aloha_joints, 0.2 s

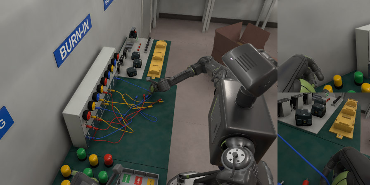R joints 23 70 -49 110 18 -81 141, 446 -461 19, 44 2 -90, 6 -100 0, 0, tips 17 42 107, 19 51 108, 7 45 62, -10 43 56, -22 41 51. L joints 60 72 -56 97 95 -36 16, 563 302 238, 23 -51 -83, -95 8 -31, 10, tips 18 -30 106, 18 -65 108, 6 -44 74, -10 -40 67, -21 -39 59. Torso joints 403. Base. Camera 295 647 1030, 15 -73 -67, -98 -20 1
[1.047, 1.252, -0.979, 1.698, 1.660, -0.623, 0.286, 0.10, 0.018, -0.030, 0.106, 0.018, -0.065, 0.108, 0.006, -0.044, 0.074, -0.010, -0.040, 0.067, -0.021, -0.039, 0.059, 0.403, 1.214, -0.853, 1.916, 0.312, -1.408, 2.470, 0.00, 0.017, 0.042, 0.107, 0.019, 0.051, 0.108, 0.007, 0.045, 0.062, -0.010, 0.043, 0.056, -0.022, 0.041, 0.051, 0.403, 0.000, 0.000, 0.000]

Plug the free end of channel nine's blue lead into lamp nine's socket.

[1.047, 1.255, -0.979, 1.701, 1.659, -0.622, 0.287, 0.10, 0.018, -0.030, 0.106, 0.018, -0.065, 0.108, 0.006, -0.044, 0.074, -0.010, -0.040, 0.066, -0.022, -0.039, 0.059, 0.350, 1.280, -0.850, 1.957, 0.321, -1.373, 2.513, 0.01, 0.019, 0.051, 0.101, 0.022, 0.042, 0.102, 0.007, 0.045, 0.062, -0.010, 0.043, 0.056, -0.021, 0.041, 0.052, 0.403, 0.000, 0.000, 0.000]
